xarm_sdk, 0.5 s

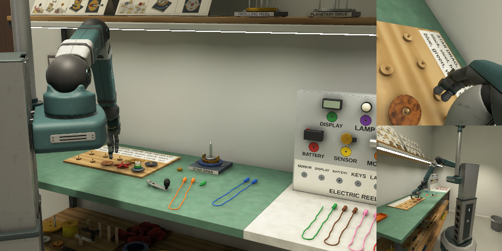R 238 612 885, 1 2 -100, 30 95 2, 64, tips 15 7 125, 24 86 125, 7 86 125. Base. Camera 19 -1325 1462, 26 94 -23, 96 -27 0
arm.set_servo_cartesian([237.9, 612.1, 885.0, 178.7, 0.0, 162.4])
arm.set_gripper_position(564)
arm.move_thumb(15.2, 7.4, 124.6)
arm.move_index(24.1, 86.1, 125.5)
arm.move_middle(6.5, 86.2, 125.4)
base.move(0.0, 0.0, 0.0)

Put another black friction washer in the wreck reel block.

arm.set_servo_cartesian([361.7, 569.0, 898.9, 178.7, -0.2, 150.5])
arm.set_gripper_position(569)
arm.move_thumb(15.2, 7.0, 124.6)
arm.move_index(24.1, 86.6, 125.9)
arm.move_middle(6.4, 85.9, 125.4)
base.move(-0.1, 0.0, 0.0)
